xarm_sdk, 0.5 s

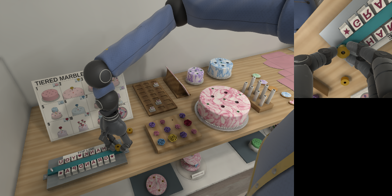R 637 -36 906, 0 0 -100, 98 17 0, 17, tips 0 -23 176, 15 16 177, -15 17 178. Camera 244 271 1563, 46 -62 -64, -82 -57 -3
arm.set_servo_cartesian([637.1, -35.6, 906.4, 179.9, -0.2, 99.9])
arm.set_gripper_position(95)
arm.move_thumb(0.0, -22.8, 176.4)
arm.move_index(15.2, 16.2, 177.3)
arm.move_middle(-15.2, 17.2, 177.9)

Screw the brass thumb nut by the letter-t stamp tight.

arm.set_servo_cartesian([637.3, -35.9, 907.2, 180.0, -0.2, 130.7])
arm.set_gripper_position(166)
arm.move_thumb(0.0, -29.3, 176.6)
arm.move_index(15.2, 24.1, 177.5)
arm.move_middle(-15.2, 26.0, 178.1)
